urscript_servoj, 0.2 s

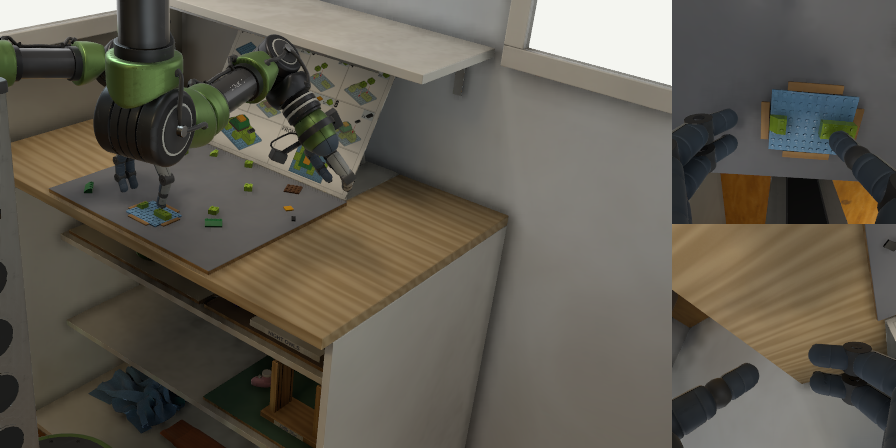R joints -15 -8 102 -48 -99 -45, 472 -248 140, 45 -21 -87, 42 91 0, 35, tips 0 -27 129, 12 26 130, -12 26 130. L joints -13 -17 100 39 -77 95, 333 95 47, -1 2 -100, -2 -100 -2, 74, tips 0 46 145, 12 -45 147, -12 -46 147. Torso joints 741. Base. Camera -642 -1063 779, 71 53 -46, 62 -78 8
servoj([-0.2531, -0.1375, 1.7838, -0.8419, -1.7340, -0.7933]) # right
rq_move(184) # right
set_thumb([0.000, -0.027, 0.129]) # right
set_index([0.012, 0.026, 0.130]) # right
set_middle([-0.012, 0.026, 0.130]) # right
servoj([-0.2272, -0.2966, 1.7375, 0.6863, -1.3425, 1.6538]) # left
rq_move(105) # left
set_thumb([0.000, 0.046, 0.145]) # left
set_index([0.012, -0.045, 0.147]) # left
set_middle([-0.012, -0.046, 0.147]) # left
set_torso([0.741])
set_base([0.000, 0.000, 0.0000])

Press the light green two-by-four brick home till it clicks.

rq_move(183) # right
set_middle([-0.012, 0.026, 0.131]) # right
servoj([-0.2286, -0.2944, 1.7175, 0.6884, -1.3247, 1.6439]) # left
set_middle([-0.012, -0.045, 0.147]) # left
